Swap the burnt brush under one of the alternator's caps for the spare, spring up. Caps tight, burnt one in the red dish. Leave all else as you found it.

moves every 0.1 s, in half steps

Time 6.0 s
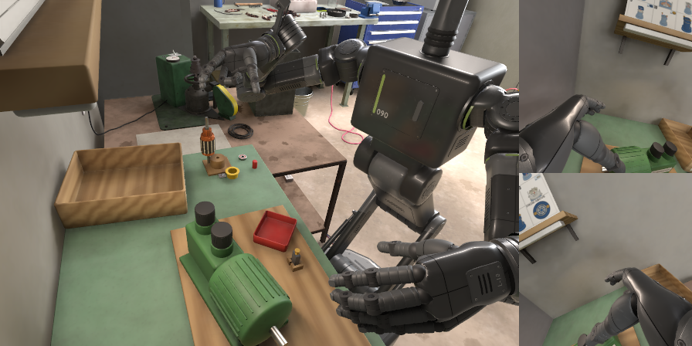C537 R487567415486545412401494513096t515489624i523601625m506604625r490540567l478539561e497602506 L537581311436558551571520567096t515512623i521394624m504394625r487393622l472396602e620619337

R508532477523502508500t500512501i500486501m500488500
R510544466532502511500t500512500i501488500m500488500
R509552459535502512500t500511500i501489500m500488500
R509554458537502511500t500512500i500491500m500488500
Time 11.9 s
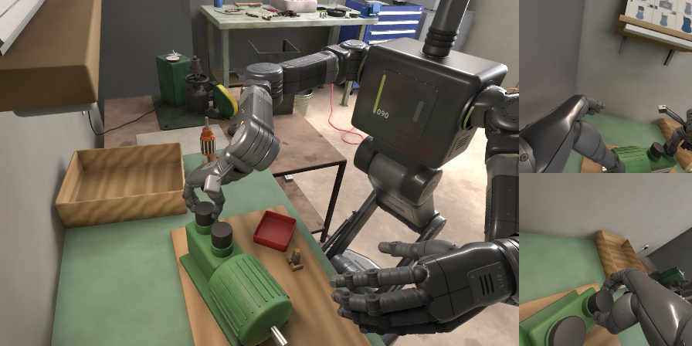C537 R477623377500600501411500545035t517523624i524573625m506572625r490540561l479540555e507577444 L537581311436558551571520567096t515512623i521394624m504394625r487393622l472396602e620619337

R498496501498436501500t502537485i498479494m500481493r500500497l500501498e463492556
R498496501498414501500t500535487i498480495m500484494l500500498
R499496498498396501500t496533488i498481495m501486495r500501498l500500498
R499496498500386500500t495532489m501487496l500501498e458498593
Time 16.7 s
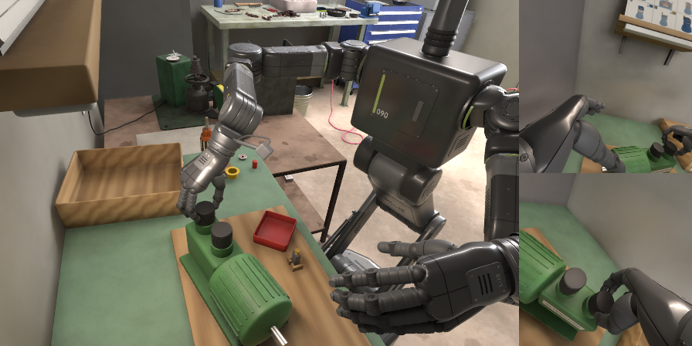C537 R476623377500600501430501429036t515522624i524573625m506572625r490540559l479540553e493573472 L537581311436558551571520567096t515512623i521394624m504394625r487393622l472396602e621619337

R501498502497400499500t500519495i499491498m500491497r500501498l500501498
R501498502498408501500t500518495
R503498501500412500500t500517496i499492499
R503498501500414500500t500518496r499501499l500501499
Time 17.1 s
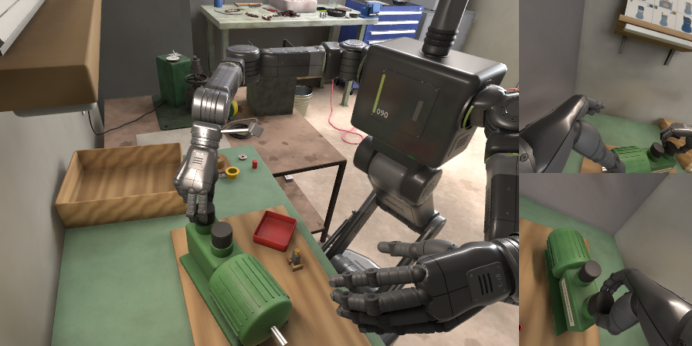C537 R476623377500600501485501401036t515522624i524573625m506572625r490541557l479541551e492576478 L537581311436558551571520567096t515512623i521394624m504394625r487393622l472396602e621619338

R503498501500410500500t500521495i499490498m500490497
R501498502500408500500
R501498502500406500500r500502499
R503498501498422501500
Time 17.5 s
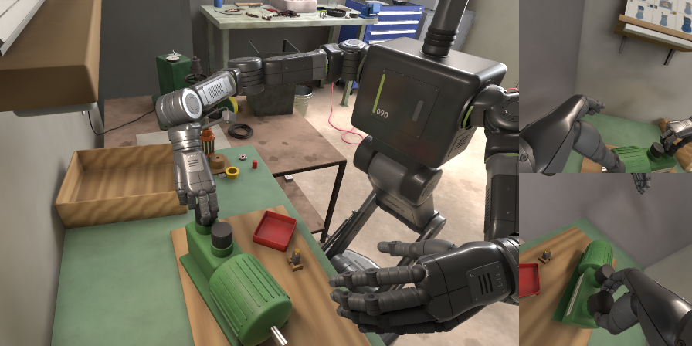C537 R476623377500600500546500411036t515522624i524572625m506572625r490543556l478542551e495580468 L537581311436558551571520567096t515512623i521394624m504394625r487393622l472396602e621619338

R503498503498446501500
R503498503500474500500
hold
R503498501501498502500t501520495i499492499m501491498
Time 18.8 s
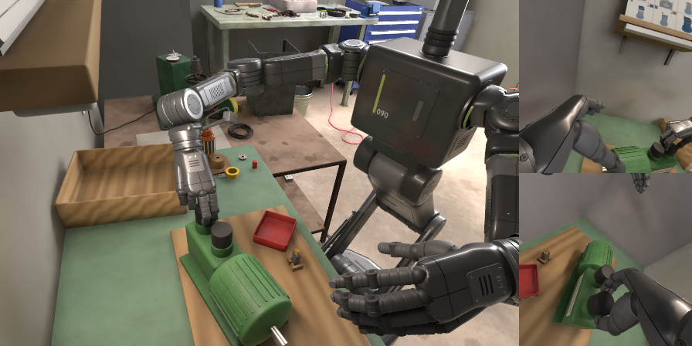C537 R476623377500600501529501404042t513518625i524575625m506575625r490543556l478542551e494581471 L537581311436558551571520567096t515512623i521394624m504394625r487393622l472396602e621619338

R502496504498592501500i500503500r500499504l500499503
R503496501498590501500r500497504l501498506
R503498501498590501500r500499506l500499504
R502498499500592500500r500500504l500500503
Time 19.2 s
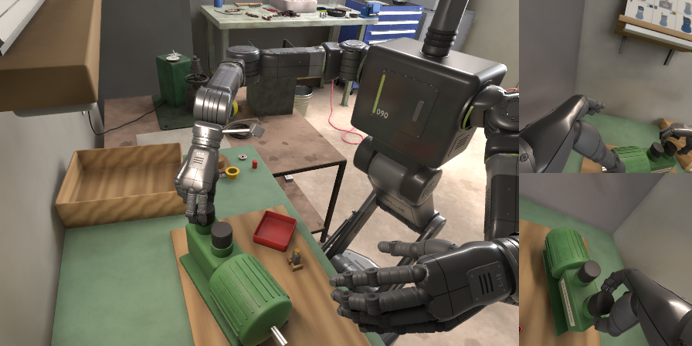C537 R477623377500600500468500405048t515515624i524578625m506578626r490540561l478540556e492576478 L537581311436558551571520567096t515512623i521394624m504394625r487393622l472396602e621619337

R500498500500598500500r500500504l500500502
R500496500500608500500
R501498502500616500500r500500502
R501496502500622500500l501500501
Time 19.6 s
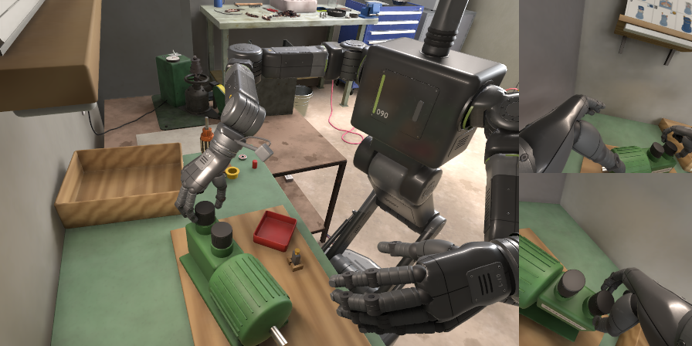C537 R477623377500600500419500441048t515515624i524578625m506578626r490540565l478540558e494573469 L537581311436558551571520567096t515512623i521394624m504394625r487393622l472396602e621619337

R501498502500622500500r500500501e539496400
R501498502500622500500
R501498502503620501500l500499501
R503498503502608499500
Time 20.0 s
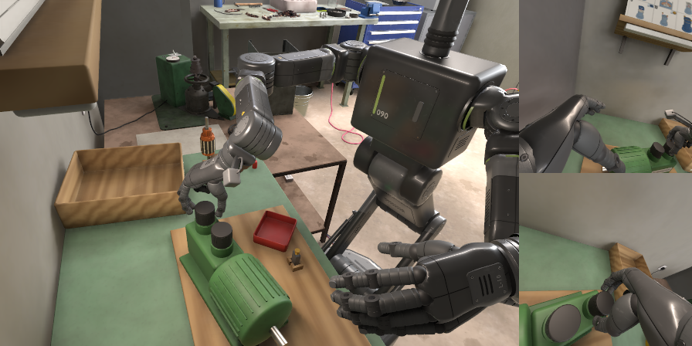C537 R476623376500600499405500530048t515515624i524578625m506578626r490540566l479540559e503574449 L537581311436558551571520567096t515512623i521394624m504394625r487393622l472396602e620619337

R504498505502600499500t500501500i500499500m500499500
R502500506500580500500t500505500i500495500m500495500
R504500505500554500500
R502500506500520500500t500505500i500495500m500495500
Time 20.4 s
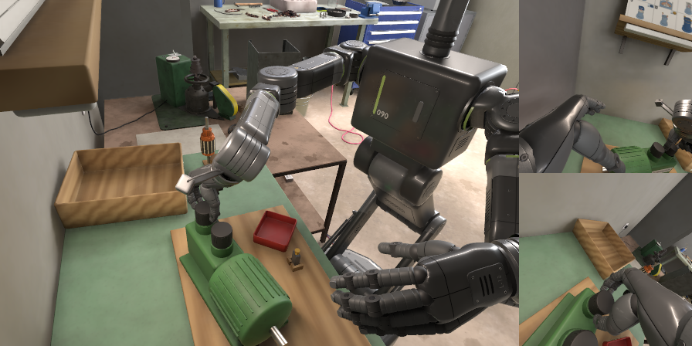C537 R476623376500600500434500575043t515518625i524575625m506575626r490540566l479539559e516575433 L537581311436558551571520567096t515512623i521394624m504394625r487393622l472396602e620619337

R502498506500492500500t500505500i500499500m500499500e493494505
R500498504500460500500t500501500i499499500m500498500e462492539
R502498504500428500500t501515496i499492498m499492497r500500498l500500499
R500498504500408500500t502527492i498485497m499485495r500500497l501500497
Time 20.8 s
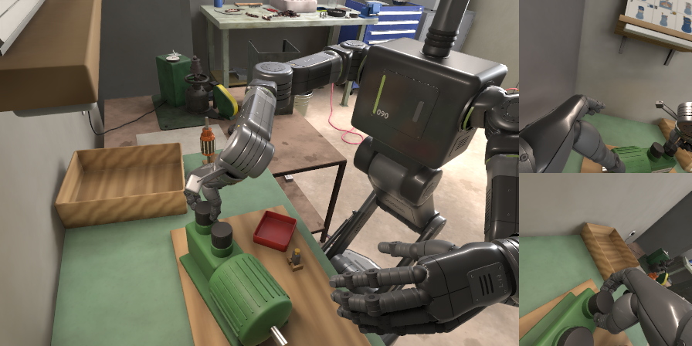C537 R476623377499600500420499561037t515521624i524573625m506573626r490540566l479539559e509574440 L537581311436558551571520567096t515512623i521394624m504394625r487393622l472396602e620619337

R500498504499392498500t501523494i499487497m500488496r500500497
R499496503499386498500t500521495i499489498m500490497r500500497l501501497e441490600
R501496502500380500500t500523494i499488498m500489497r500500497
R501496502500380500500t501524493i498488497r500500497l500500498
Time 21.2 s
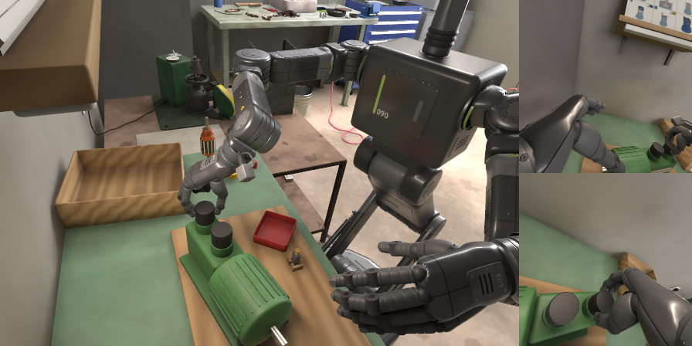C537 R476623377500600501401500487036t515522624i524572625m506572625r490540561l479540556e497573460 L537580311436558551571520567096t515512623i521394624m504394625r487393622l472396602e620619337

R502498504499380498500r500500497l500500498e468506595
R502498504499382498500t500521495i498489498m500490497l500500498
R501496502497390499500t500519495i499490498r500501497l500501498e485500558
R501496502497404499500m500490497l500501498
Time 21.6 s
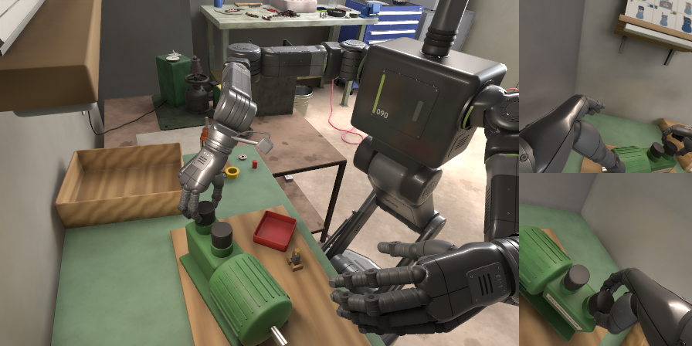C537 R476623377500600501440501420036t515522624i524573625m506573625r490540558l479540553e492574476 L537581311436558551571520567096t515512623i521394624m504394625r487393622l472396602e621619337

R501496502497408499500t500517496i499490498m501491497
R501496502499412498500t500516496r499501499l500501499
R501498502499414498500i499491498
R503496501500412500500r500501499
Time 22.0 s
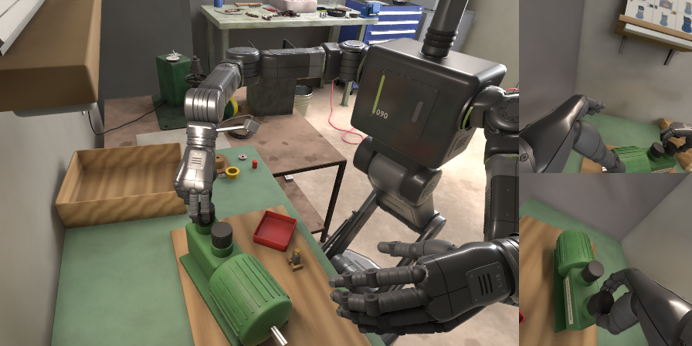C537 R476623377500600501490501401036t515522624i524573625m506573625r490541557l478541551e492578477 L537581311436558551571520567096t515512623i521394624m504394625r487393622l472396602e620619337

R503496501498406501500
R503496501498408501500t500512497i499494499m500494498
R503496501498430501500t500504500i500498500m500498500
R503496501500458500500t500499500i500501500m500501500r499500500
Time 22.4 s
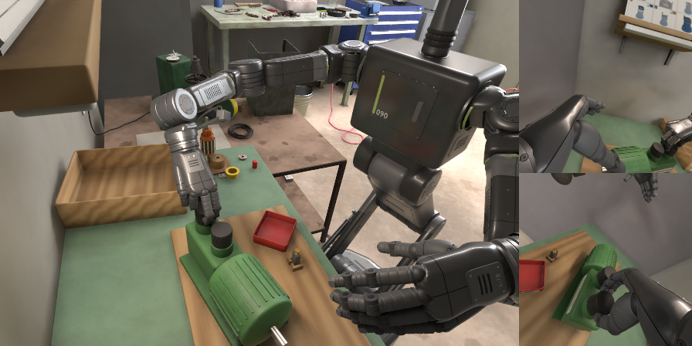C537 R476623377500600500548500413037t514521624i524572625m506573625r490542556l478542551e496581464 L537581311436558551571520567096t515512623i521394624m504394625r487393622l472396602e620619337

R503496503500490500500i500502500m500502500
R502498504501522502500t500499500i500503500m500503500
R500498504501556502500i500503500m500503500
R500498504500582500500t501498500i500504500m500503500
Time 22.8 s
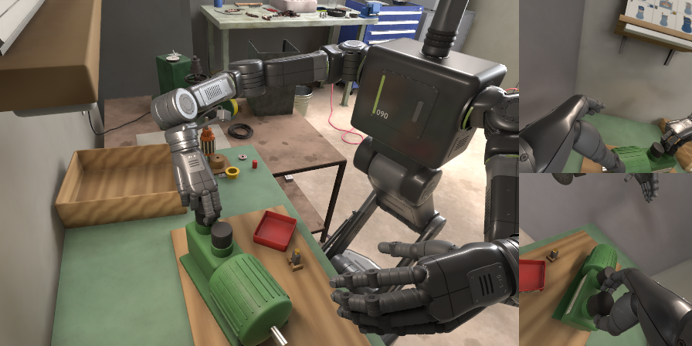C537 R477622377500600500549500413042t514518624i524575625m506575625r490542556l478542551e495581467 L537581311436558551571520567096t515512623i521394624m504394625r487393622l472396602e621619337

R502498504500594500500t501498500e480482568
R501498502498594501500t500497500r500500502l500499501
R503498501498590501500t500499500m500501500r500499506l500499503
R503498501499592498500r500500505
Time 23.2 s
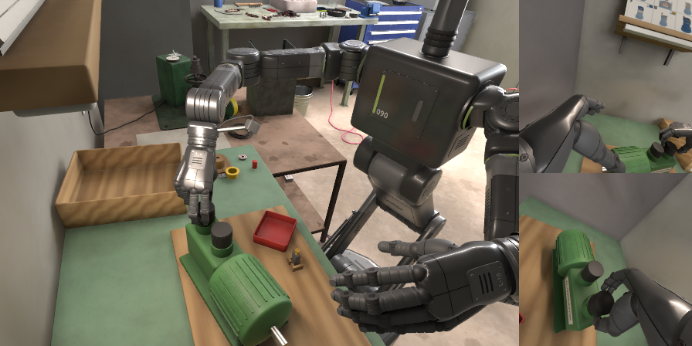C537 R476623377499600501481501402047t514516624i524578625m506578625r490541559l478541553e492577478 L537580311436558551571520567096t515512623i521394624m504394625r487393622l472396602e621619337

R502496499499592498500r500500503l501499506
R500496500500598500500r500500502
R501498502500608500500r500500502l501499504
R501498502500618500500r500500502
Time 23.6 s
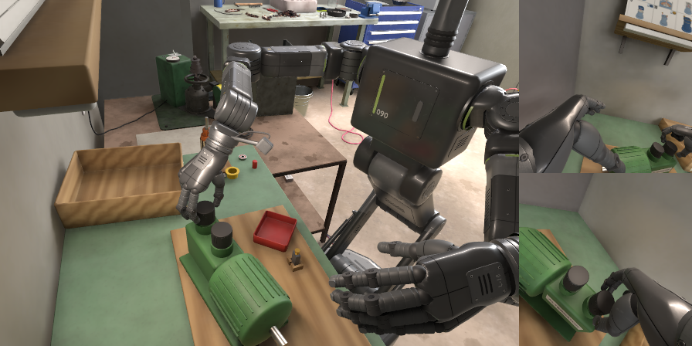C537 R477623377500600501431501427048t514516624i524578625m506578625r490541563l479540558e493573473 L537581311436558551571520567096t515512623i521394624m504394625r487393622l472396602e620619337

R501498502501622502500r500500502
R500498500501624502500
R501498502501624502500r500500501
R502498504500618500500r500499501e560504389
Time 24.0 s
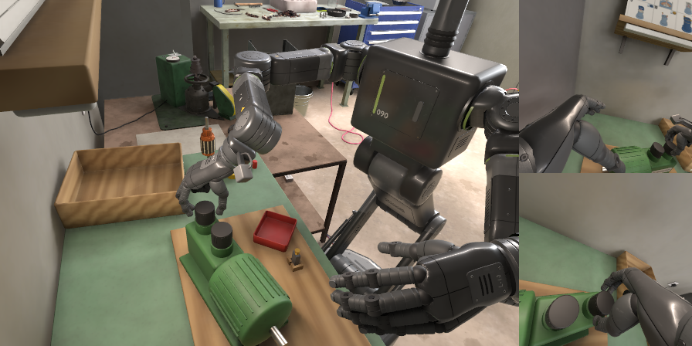C537 R476623376500600499401500513048t514516624i524578625m506578625r490541565l479539559e500574453 L537581311436558551571520567096t515512623i521394624m504394625r487393622l472396602e620619337

R502498506502608499500
R502498504502598499500t501501500i500499500m500499500
R504500505502576499500t501505500i500495500m500495500r500500501
R504500505500552500500
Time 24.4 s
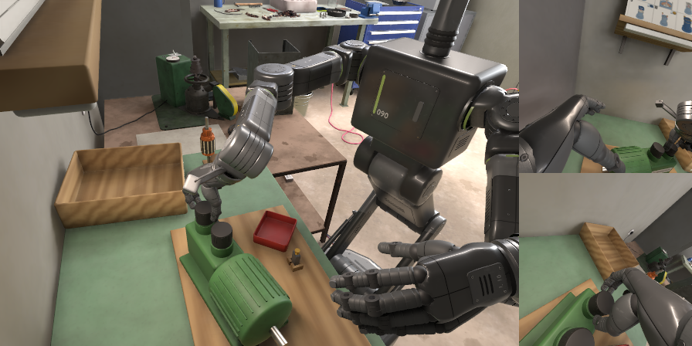C537 R476622376500600500430500572044t515517624i524576625m506576625r490540566l479539559e514575435 L537581311436558551571520567096t515512623i521394624m504394625r487393622l472396602e620619337

R502498506500520500500t500505500i500495500m500495500
R502498504500490500500t500504500i499500500m499500500
R500498504500454500500t500509498i499495499m500495498r500500499
R500498504500426500500t502524493i498487497m500488496r500500497l500500498e436494571
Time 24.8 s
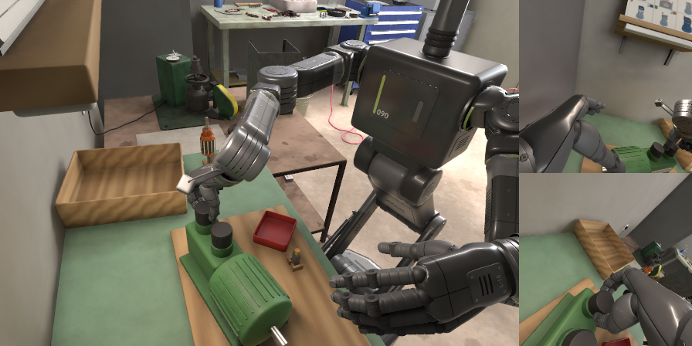C537 R476622376500600500433499574039t516521625i524574625m506575626r490540566l479539559e513575436 L537581311436558551571520567096t515512623i521394624m504394625r487393622l472396602e620619337

R500498504499406498500t503536487i498480495m500481493
R500498504499394498500t502534488i498482495m499483494r500500497l501500497
R502496504499384498500t502533489i498482496r500500497e440492602
R502496504500380500500t502531490i498484496m500485495l501501498
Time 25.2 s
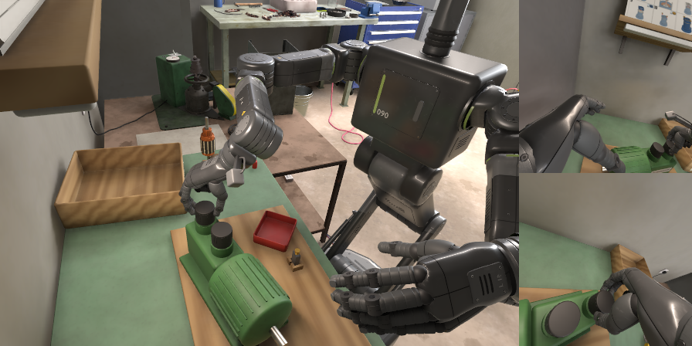C537 R476623377500600500401500517035t516522624i524572625m506572625r490540563l479539557e500573455 L537581311436558551571520567096t515512623i521394624m504394625r487393622l472396602e621619338

R501498502500380500500t501527492i499485497m501486496r500500497l500501498
R501498502497378499500t500524493i499487497m501488497l500500498e468506595
R501498502497380499500t500521494i499489497m500489497r500501497l500500498
R501498502497394499500t500518495i498490498m500490497r500501497l500501498e487502557
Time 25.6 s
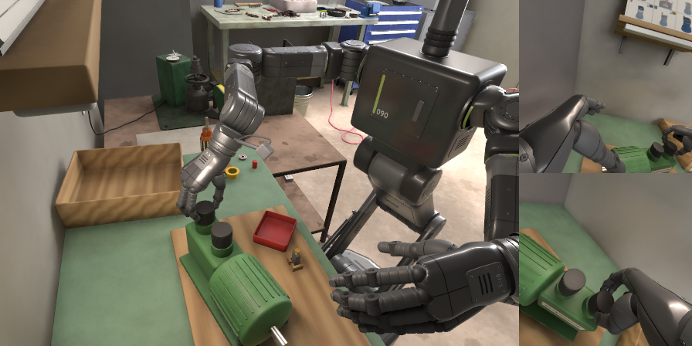C537 R476622377500600501428500431036t515522624i524573625m506573625r490540559l479540554e493574473 L537581311436558551571520567096t515512623i521394624m504394625r487393622l472396602e620619337

R501498502499402498500t500516496i498490498l500501498
R501498502499408498500i499491498m500491497r500501498
R501498502499412498500t501518496i499490498m500490497l500501499
R501496502498414501500t502522495i499489498m500489497r500501499
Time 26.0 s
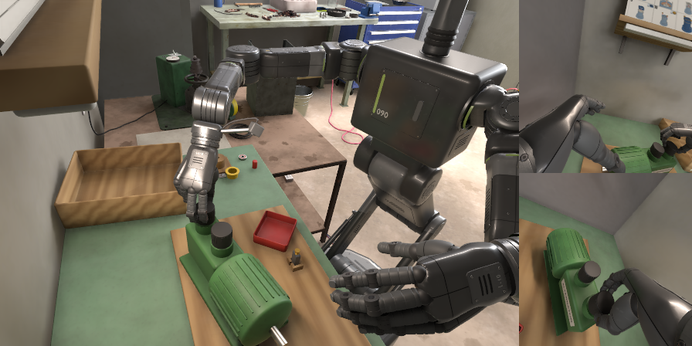C537 R476622377500600501477501403036t515522624i524572625m506573625r490541557l478541552e492577478 L537581311436558551571520567096t515512623i521394624m504394625r487393622l472396602e621619338

R501498502498410501500t502523494i498488498m500488497r500502499
R501498502500406500500
R503498501500410500500t502522494i498489498m500489497
R503498501500432500500t501521495
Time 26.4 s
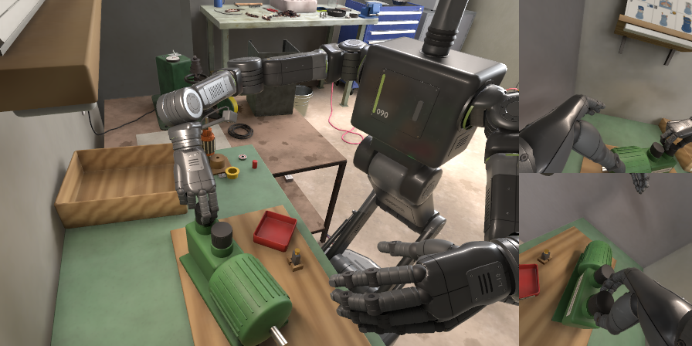C537 R476622377500600500544500410036t515522624i524572625m506573625r490543556l478542551e495581466 L537581311436558551571520567096t515512623i521394624m504394625r487393622l472396602e621619338

R503498503498458501500
R503498503500480500500t501520495i499491498m500491497
Rt501519495
Rt501518496i499492498m500492498
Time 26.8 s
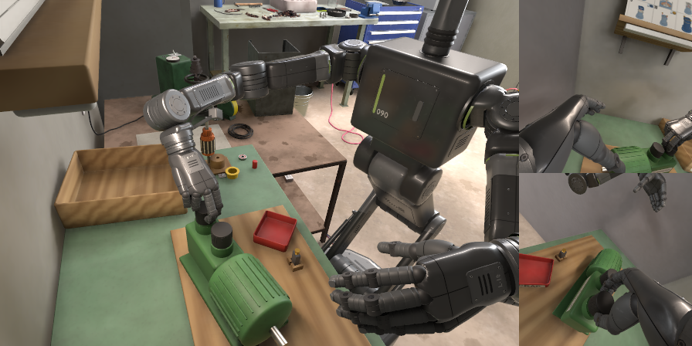C537 R476622377501600500560499420036t515521624i523571625m506572625r490543556l478542551e498580460 L537581311436558551571520567096t515512623i521394624m504394625r487393622l472396602e621619338

hold
Ri499493498
Rt501508499i500497500m500497499
R501498502501502502500t500499500i500500501m500500499
R501498502501510502500t500499500i500501500m500501500
R502498504499522503500t500499500i500502500m500502500
